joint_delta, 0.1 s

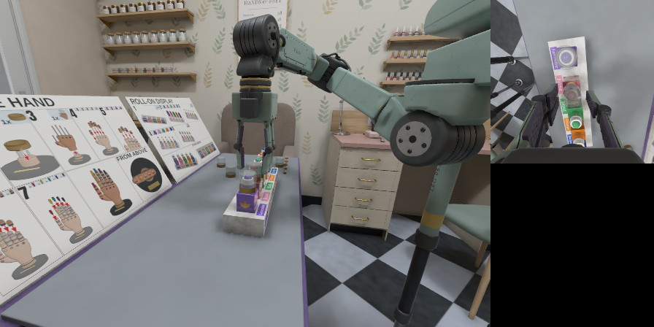R joints 61 113 -71 124 -60 92 164, 581 47 129, 0 0 -100, 99 -13 0, 48. Torso joints 556. Base. Camera 497 505 263, 21 -94 -28, -97 -22 1

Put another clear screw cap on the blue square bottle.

R508490528465506544388500
